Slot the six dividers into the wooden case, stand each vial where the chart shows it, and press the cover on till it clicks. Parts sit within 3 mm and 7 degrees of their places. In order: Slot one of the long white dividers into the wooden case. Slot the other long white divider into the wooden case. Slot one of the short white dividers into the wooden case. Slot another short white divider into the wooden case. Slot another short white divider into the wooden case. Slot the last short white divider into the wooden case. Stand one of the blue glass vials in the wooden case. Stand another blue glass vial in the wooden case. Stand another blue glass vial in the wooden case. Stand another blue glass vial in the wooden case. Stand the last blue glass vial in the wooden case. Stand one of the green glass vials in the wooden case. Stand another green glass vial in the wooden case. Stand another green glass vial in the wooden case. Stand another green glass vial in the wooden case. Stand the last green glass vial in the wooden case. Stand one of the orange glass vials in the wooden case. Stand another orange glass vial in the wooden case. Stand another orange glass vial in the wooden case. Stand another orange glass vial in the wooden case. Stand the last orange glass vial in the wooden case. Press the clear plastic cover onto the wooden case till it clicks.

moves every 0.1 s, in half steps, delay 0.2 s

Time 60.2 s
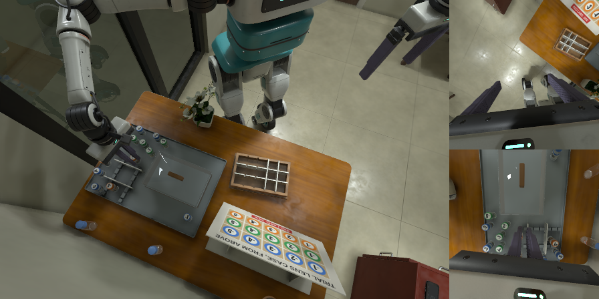C569 R421690315512599494453500412012e407602391 L605622356500600500407500462128e653583405

R478532501500492500500
R494520502
hold
R500500500
hold
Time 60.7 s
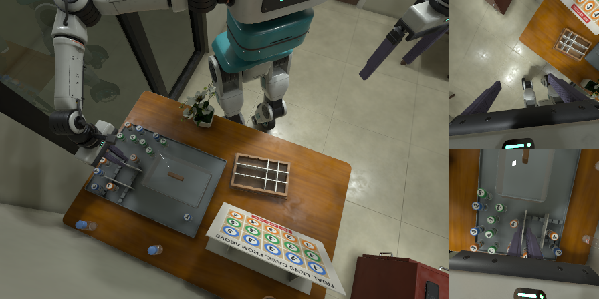C569 R411697316513599495463500407012e407603389 L605622356500600500407500462128e653583405

R502504499
R503516500
R503532500498500501500
R503544500
R500546500
R498540501
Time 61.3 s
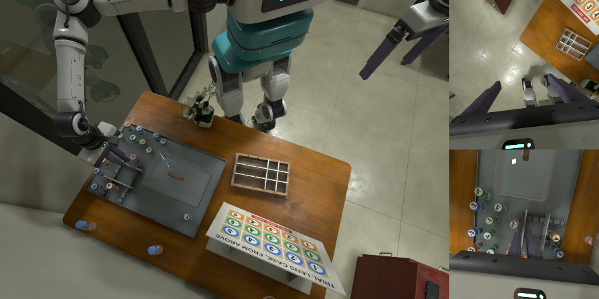C569 R411700315513599494462500407012e408603388 L605622356500600500407500462128e653583405

R500530500
R500516500
hold
hold
hold
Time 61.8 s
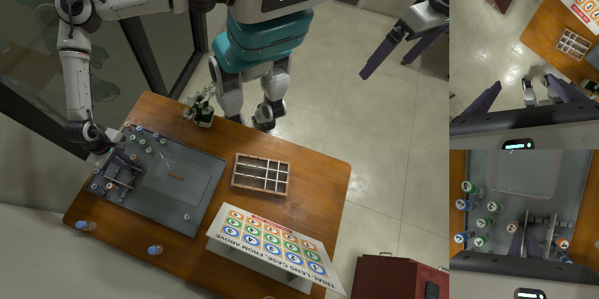C569 R411710315513599494463499407012e409604383 L605622356500600500407500462128e653583405

R500500500500500500488
hold
hold
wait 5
R500478500
R500454500
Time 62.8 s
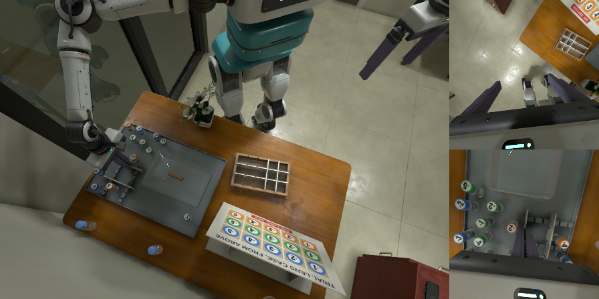C569 R411710315513599494463499407003e409604383 L605622356500600500407500462128e653583405

R500438500
R503432500e491500529
R520430500503508500500
R542434496502516499500
R568456495500524500500
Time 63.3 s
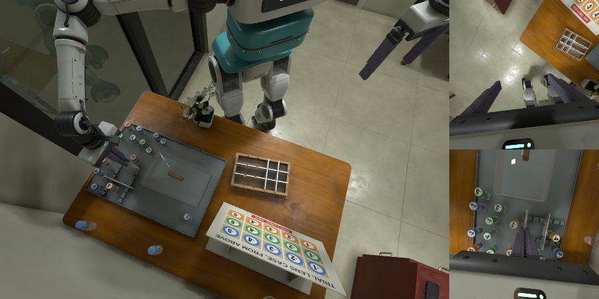C569 R412695315513599494462499408003e407603391 L605622356500600500408500462128e653584405

R592480494500532500500
R604494493502534499500
R606498492500534497500
R606502492499534498500
R606500492499534498500
